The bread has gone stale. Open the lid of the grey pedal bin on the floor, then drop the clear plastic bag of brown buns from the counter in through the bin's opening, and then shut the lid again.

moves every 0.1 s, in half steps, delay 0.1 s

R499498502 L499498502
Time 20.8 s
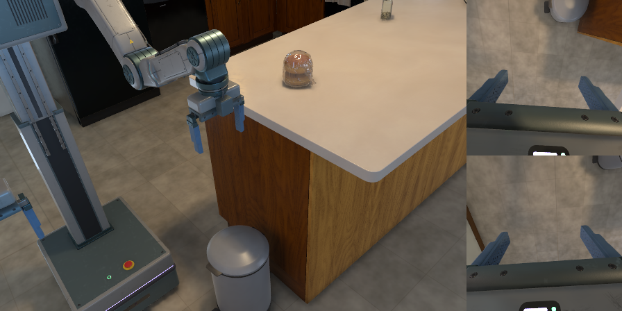C537 R387630362500600500577500563110e334609428 L480630438500600500578500563110e427609504

L498502504499502497500
R499496502 L496510507499502493500
L493528514500506487500
L489548521500510478460
L482570531501514471500
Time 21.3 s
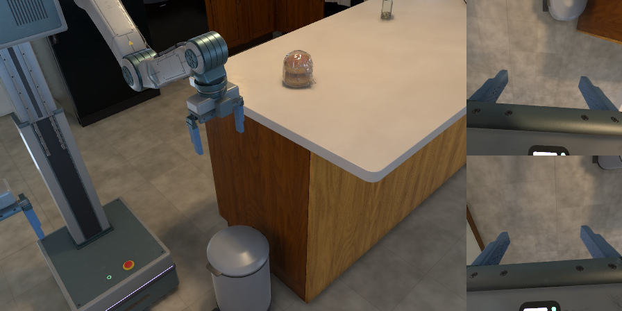C537 R387630362500600500577500563110e334609428 L480632439503600500578498562110e425611504

L477588540502518465500
L471602546504522462500
L469610551507524461500
L464614556506524463500
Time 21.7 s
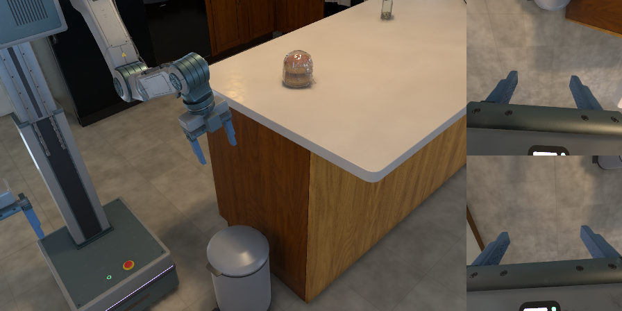C537 R387630362500600500577500563110e334609428 L477645444520598500582483555070e413623511

L463614557507526465500
L460614558508526468500
L458614559510526469500
L455614560509526471500
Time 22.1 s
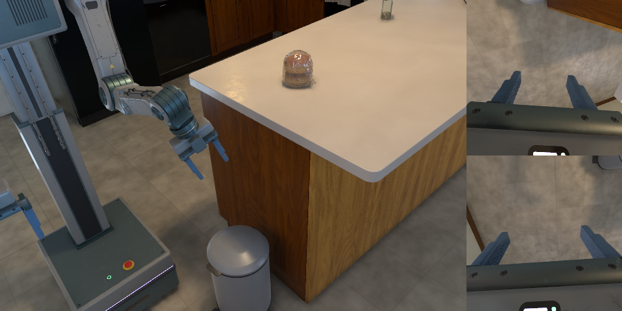C537 R387630362500600500577500563110e334609427 L471664453539592500584465542070e396635522

L453612559508528472500
L452612561509528475500
L452610561509528475500
L450610562509530475500
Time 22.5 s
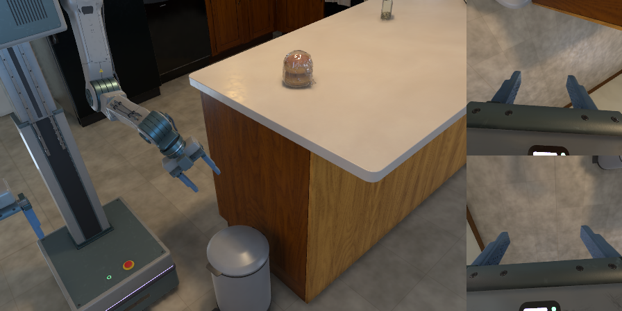C537 R387630362500600500577500563110e334609427 L464682462553585497582450527070e379642535

L449608563509530475500
L445608562510532476500
L443606562510532476500
L439604561510534476500
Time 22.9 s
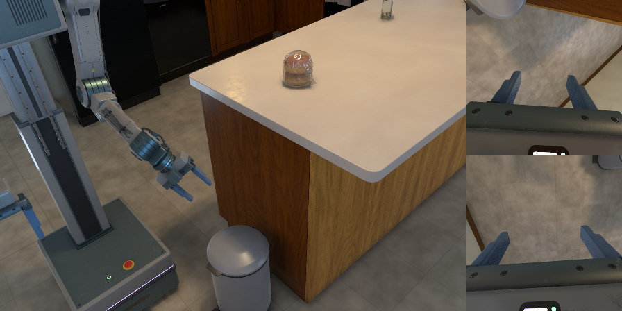C537 R387630362500600500577500563110e334609427 L456700471563577492578438511070e367644547

L434602561510536476500
L435594556509534478500
L437584551510532481500
L449568541507526486500
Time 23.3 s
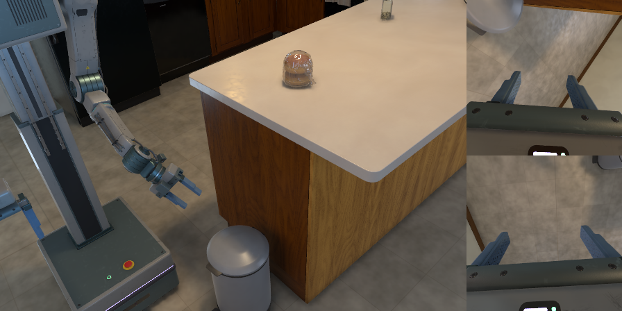C537 R387630362500600500577500563110e334609427 L446717481570569484569428493070e358644558

L461550531506520489500
R499498502 L475530521504514493500
L485514510
hold
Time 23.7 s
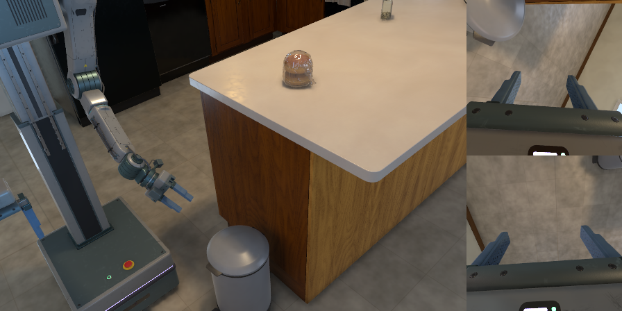C537 R387630362500600500577500563110e334608427 L439726486573565477562424481070e355644562

hold
L499498502
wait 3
L501496503
hold
hold
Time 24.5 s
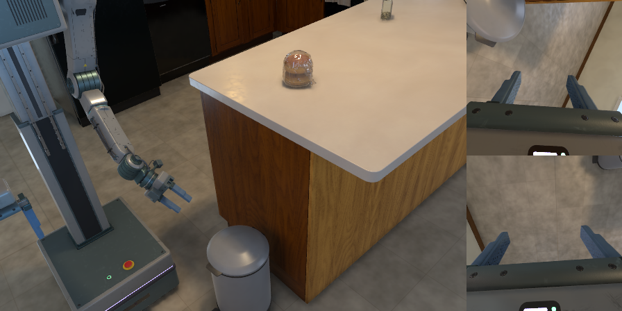C537 R387630362500600500577500563110e334609427 L438727487573564477561423480070e354644563

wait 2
R499502502 L499502502
R499510502e501512498 L499510502e503514499
R499522502e501524498 L499522502e503526499
R499534502e501538498 L499534502e500540500
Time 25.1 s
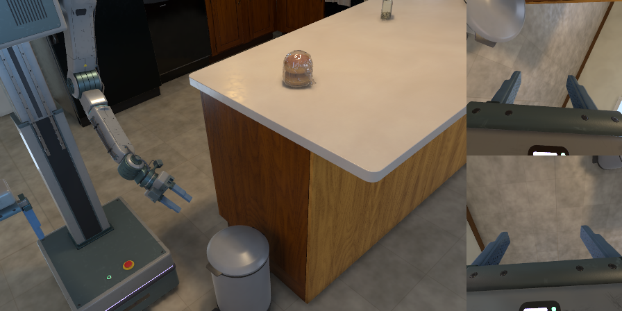C537 R387630362500600500577500563110e334609427 L438728487573564477561423480070e355644563

R499544502e501546498 L499544502e501548498
R499554502e500552500 L500556500e504554497
R499564502e499558502 L500566500e507558495
R498564504e499560502 L500566500e507560495
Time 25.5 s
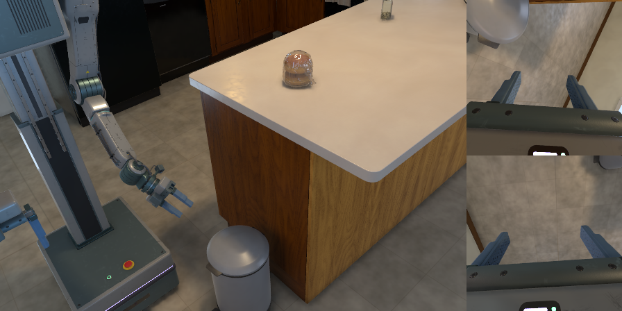C537 R387637362500600500577500563110e334616427 L438734487573564477561424480070e354651563

R498562504e500558500 L499564502e506560497
R499558502e500556500 L499558502e504558497
R501556503e501554498 L499556502e503556499
R501552503e503554499 L499552502e503556499
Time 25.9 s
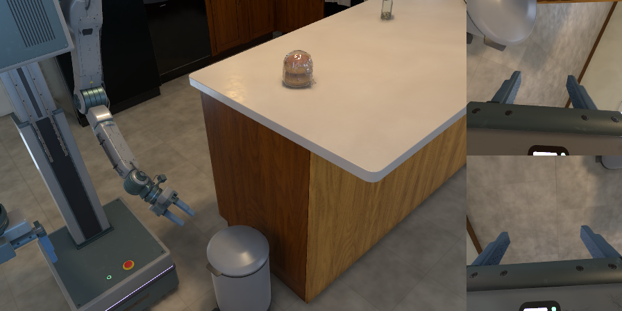C537 R387648362500600500577500563110e334626428 L438745487573564477561424480070e355661563

R499552502e501554498 L500552500e503556499
R499550502e501554498 L500550500e501556498
R499552502e501554498 L499554502e503556499
R499552502e501554498 L499552502e503556499
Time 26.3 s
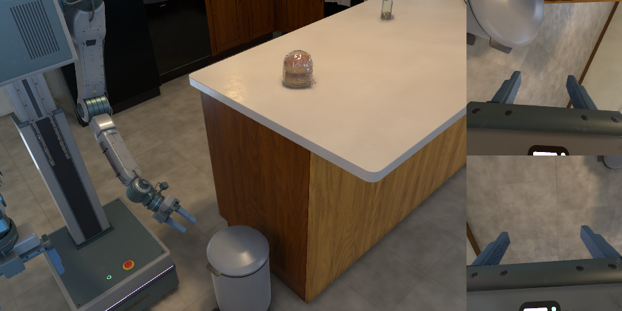C537 R387657362500600500577500563110e334635428 L438754487573564477561424480070e355670563

R499550502e501554498 L499552502e503556499
R499552502e501554498 L499554502e503556499
R499552502e501554498 L500554500e503556499
R499554502e500556500 L499556502e503556499
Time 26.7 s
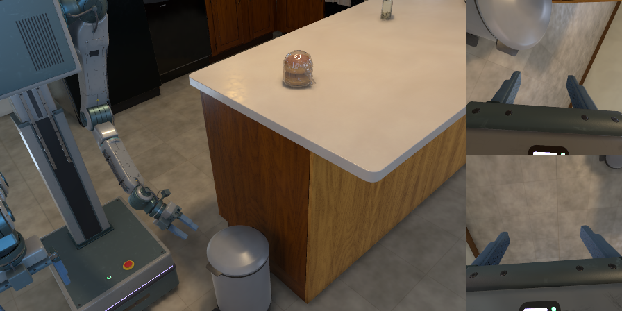C537 R387666362500600500577500563110e334643428 L438763487573564477561423480070e355679563

R499552502e501554498 L500552500e503556499
R499552502e501554498 L499552502e503556499
R498552504e501554498 L500552500e503556499
R498552504e501554498 L499554502e503556499
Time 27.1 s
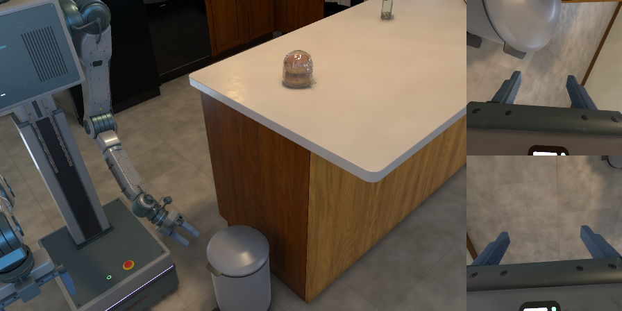C537 R387675362500600500577500563110e334652428 L438772487573564477561423480070e355688563

R499552502e501554498 L500552500e503556499
R499552502e501554498 L499552502e503556499
R499552502e501554498 L500552500e503556499
R499552502e501554498 L499554502e501556498
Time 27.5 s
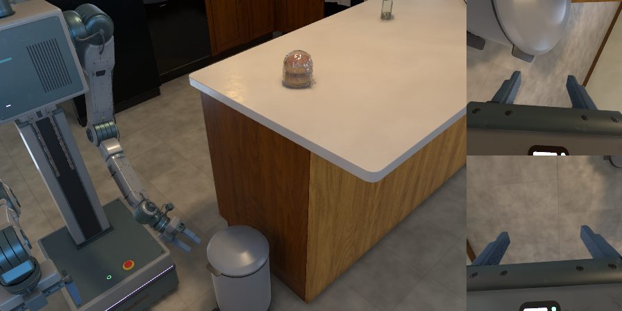C537 R387684362500600500577500563110e334661428 L438781487573564477561423480070e355696563

R499552502e501554498 L500554500e503556499
R499550502e501554498 L499552502e500556500
R499546502e504552497 L500546500e499556502
R499538502e504548497 L499538502e495552504
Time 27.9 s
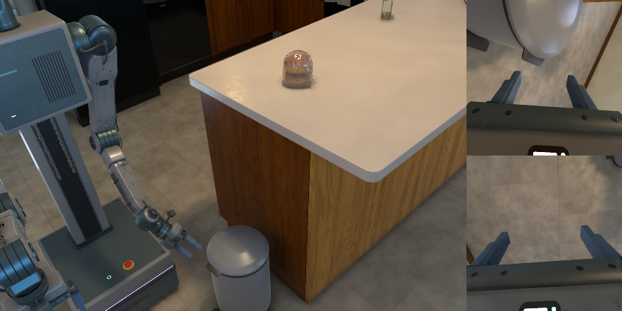C537 R387693362500600500577500563110e334670428 L438790487573564477561423480070e355705563

R499526502e504534497 L500528500e496540503
R501514503 L499516502
hold
hold
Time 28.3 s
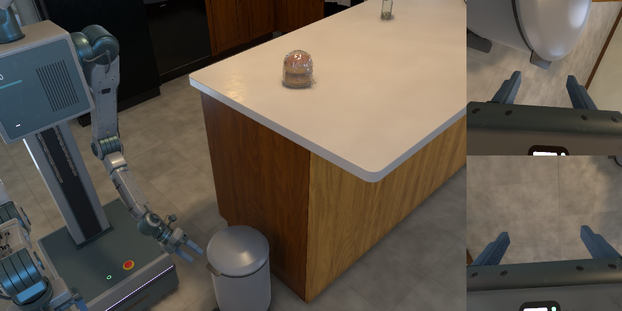C537 R387698362500600500577500563110e334677427 L438795487573564477561423480070e354712563

R499500502
hold
hold
hold
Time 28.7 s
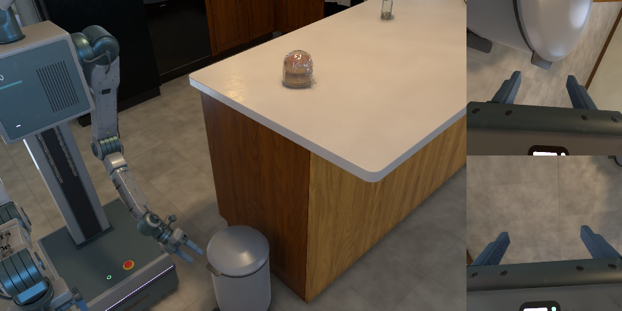C537 R387698362500600500577500563110e334677427 L438796487573564477561423480070e354713563

L511508497
L523518491
L543536486
L557548482
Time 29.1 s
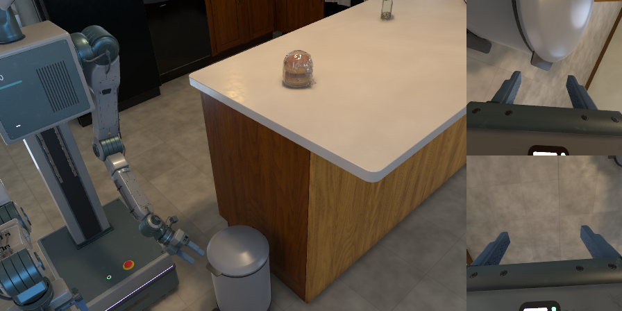C537 R387698362500600500577500563110e334677427 L440797486573564477561423480070e356713562

L564556481
L562552481
L553536485497498501500
L540514487495496502500
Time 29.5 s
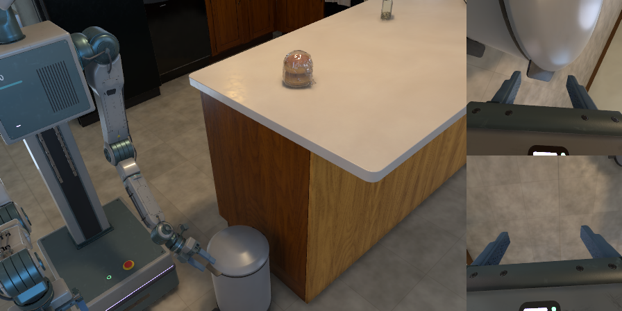C537 R387699362500600500577500563110e334677427 L450806483573564477561423480070e369714556

L527482496491490504500
L516454504486482506500
L511428513477474509500
L518410518473468508500
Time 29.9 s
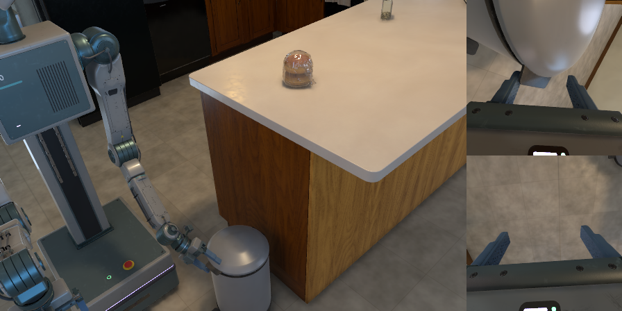C537 R387699362500600500577500563110e334677427 L454804483573565478564424488070e373714554

L525400526470466509500
L533396533470464509493
L541392542470462509500
L549390548470462509483
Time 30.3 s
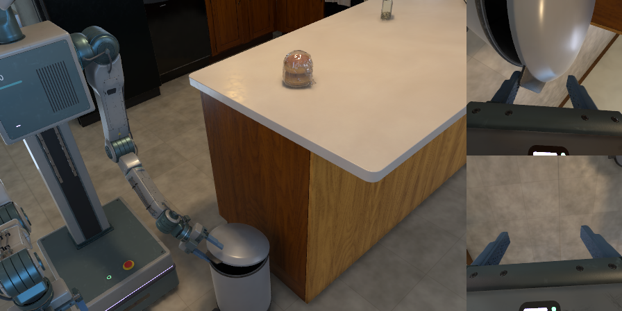C537 R387699362500600500577500563110e334677427 L458789487573566481568428513070e368715561

L554388557471462508500
L557388564473462508473
L561390568474462507500
L564394572476464508500
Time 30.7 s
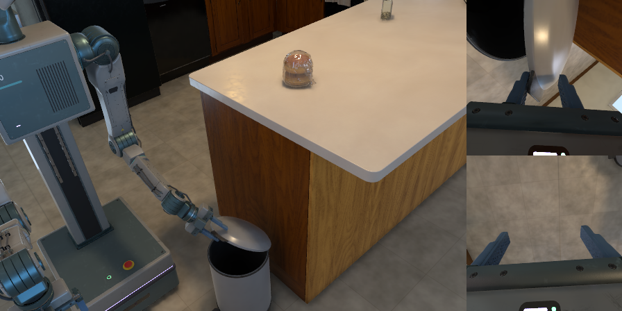C537 R387699362500600500577500563110e334677427 L466772496573567487566435538043e370715570

L569400575477464506500
L574408579478464507500
L581422583479464505500
L586434586479466505500
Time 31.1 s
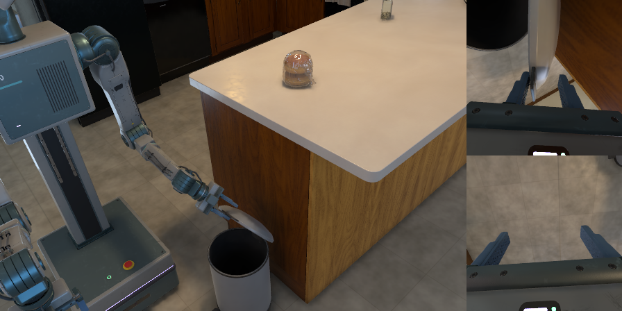C537 R387699362500600500577500563110e334677427 L477757508573568493559444558043e379714581

L591452588482468504500
L593468589482470504500
L589482585485470503500
L580490576486474502500
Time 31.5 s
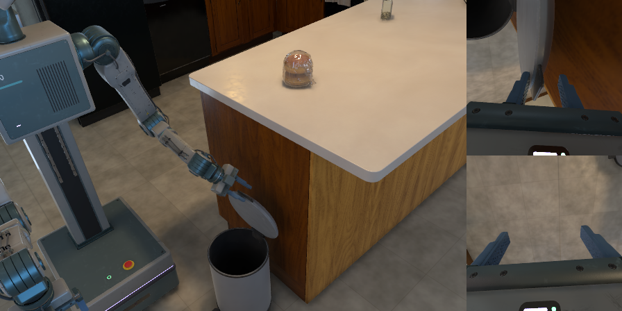C537 R387699363500600500577500563110e334677427 L492749522572570498548452573043e396709594

L562496559490480502500
L543498543493486501500
hold
L511498510
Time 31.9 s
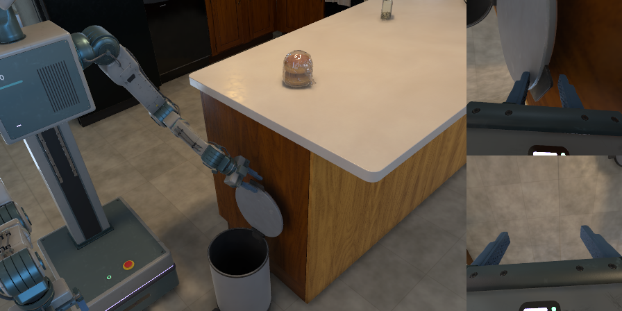C537 R387699363500600500577500563110e334677427 L502749531571570502540457581043e408703602

L503498504498498499500
hold
hold
L497496501500500500500
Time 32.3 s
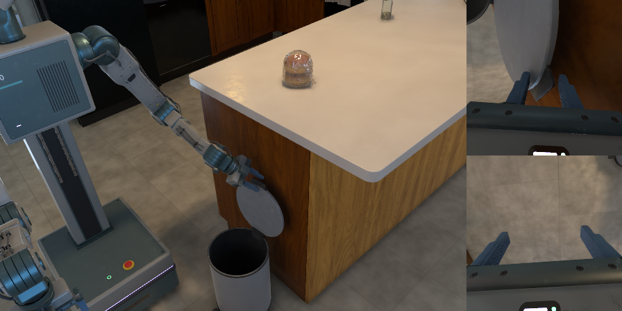C537 R387699363500600500577500563110e334677427 L503749532571570502539458582043e409702603

L494492499
L485484499
L471468496500498500500
L456450493497496501500
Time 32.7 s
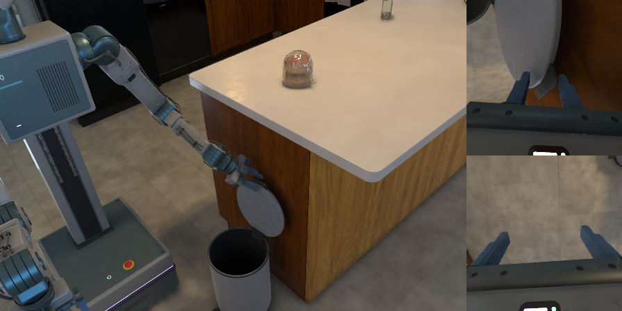C537 R387699363500600500577500563110e334677427 L501748532571570502539458582043e409702603

L450432483495492502500
L453416473489486503500
L468408458486478506500
L488404446480470508500
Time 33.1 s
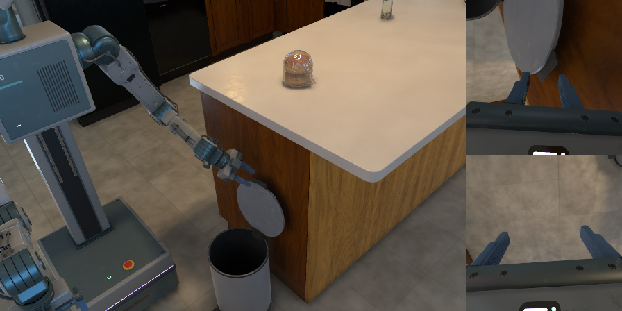C537 R387698363500600500577500563110e334677427 L494738529570571503536461585043e407702604

L507402436475464509540
L518402431473462508540
L527398431471462508540
L531398433471462508540
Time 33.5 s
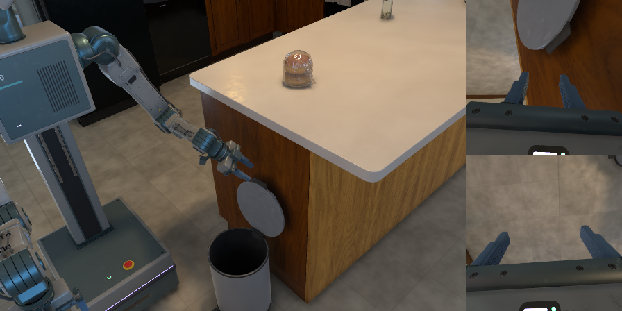C537 R387699362500600500577500563110e334677427 L495723519566575506520475595058e413705592

L533400436471460508540
L536402440470460509523
L536408444471460508500
L535412451473460508500
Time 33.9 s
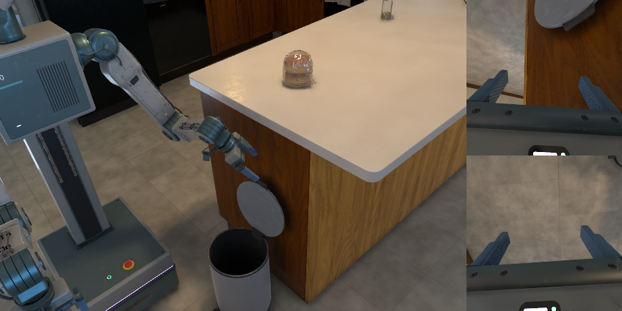C537 R387699363500600500577500563110e334677427 L501707509561579508499491600110e423703576

L529424457475460509500
L523436465477464509500
L516452474481470506500
L508468484487478504500
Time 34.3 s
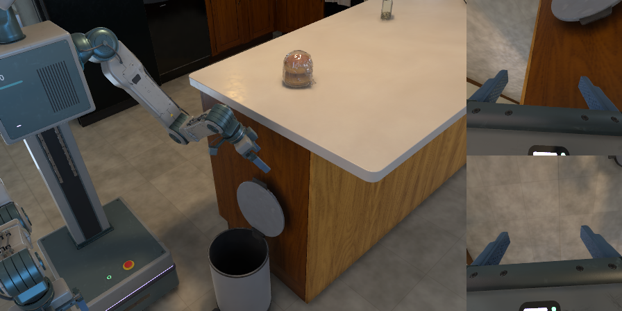C537 R387699362500600500577500563110e334677427 L506696502555583509477504597110e433698562

L505480491490486502500
hold
hold
hold
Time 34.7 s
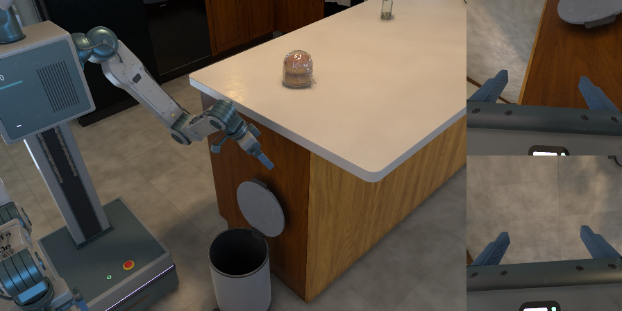C537 R387699363500600500577500563110e334677427 L507693500553584509469509595110e436696558

L499496502500500500500
hold
L497496501
R497490501e501490498 L498490499e499494493
R497476501e501478498 L498476499e499480493
R497458501e501460498 L498458499e501462494
R497442501e502446496 L497442501e501448494
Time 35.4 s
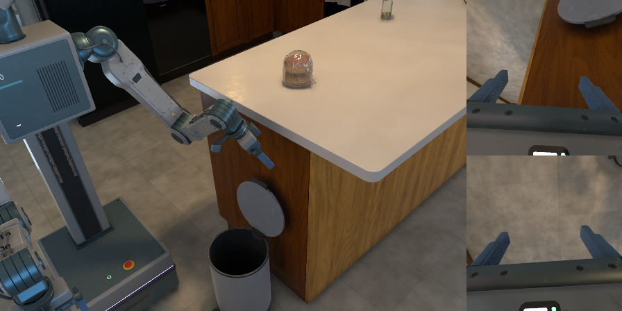C537 R387698363500600500577500563110e334676427 L507692500553584509469509595110e436695558

R497428501e505436496 L496428503e504440493
R497430501e504436497 L497430501e504440493
R499436502e504438497 L499434502e503442495
R499444502e501442498 L499442502e500444496
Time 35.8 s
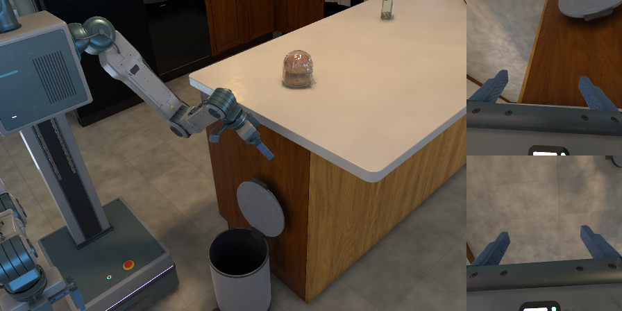C537 R387688362500600500577500563110e334668427 L507682500553584509469509595110e436686557

R499446502e501442498 L499444502e500444496
R497442501e501442498 L497442501e498444495
R497442501e501442498 L497442501e498444495
R497442501e501442498 L497440501e498444495
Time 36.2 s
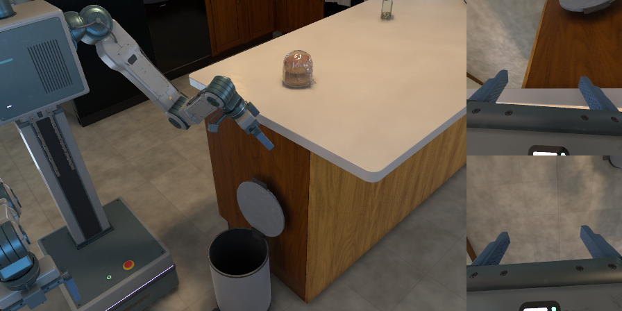C537 R387679363500600500577500563110e334659427 L508673500553584509469509595110e437677557

R497442501e501442498 L497442501e498444495
R497448501e500444500 L497448501e497446496
R497460501e499452502 L497460501e494454499
hold
